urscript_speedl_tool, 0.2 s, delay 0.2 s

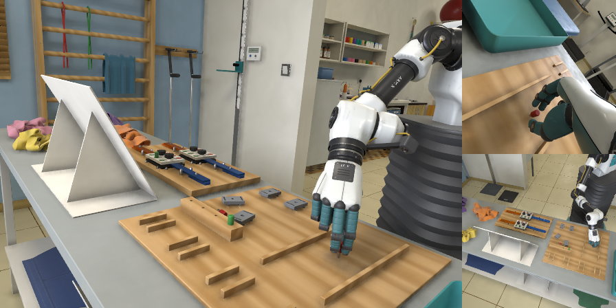R 211 275 534, 0 100 0, -36 1 -93, 22, tips 15 28 124, 24 65 125, 6 66 125, -10 40 66, -21 40 59. Base. Camera 315, 2 24 97, 100 -7 0

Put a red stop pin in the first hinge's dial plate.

speedl(in_tool([0.000, 0.000, 0.000, 0.00, 0.00, 0.00]), a=5)
rq_move(221)
set_thumb([-0.001, 0.025, 0.000])
set_index([0.000, -0.023, 0.000])
set_middle([0.000, -0.025, 0.000])
set_ring([0.000, 0.000, 0.000])
set_little([0.000, 0.000, 0.000])
set_base([0.000, 0.000, 0.00])
